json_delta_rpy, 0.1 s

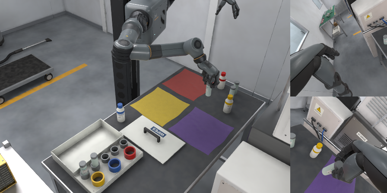R 531 -290 204, 2 0 -100, 98 -21 2, 21, tips 17 28 123, 25 65 124, 6 65 124, -14 42 57. L 478 267 359, -1 -1 -100, -100 0 1, 96, tips 17 13 122, 29 -106 123, 6 -107 125, -18 -107 121. Base. Camera 701 -1469 1039, -32 71 -63, 91 41 0

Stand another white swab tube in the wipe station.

{"right": {"position": {"x": -5.9, "y": -20.1, "z": 0.3}, "rotation": {"roll": 0.0, "pitch": -0.1, "yaw": -1.7}, "grip": 0.06}}
